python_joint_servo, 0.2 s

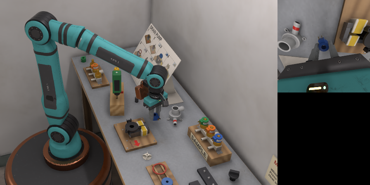R joints 63 -7 119 0 68 -145, 290 -444 51, 0 0 -100, -99 14 0, 31. Camera -685 -1194 1112, 60 53 -60, 67 -74 2
arm.servo_j([1.094, -0.125, 2.071, 0.001, 1.195, -2.523])
arm.gripper.move(0.031)

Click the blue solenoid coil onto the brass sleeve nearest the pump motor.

arm.servo_j([1.017, -0.195, 2.039, 0.000, 1.295, -2.229])
arm.gripper.move(0.000)
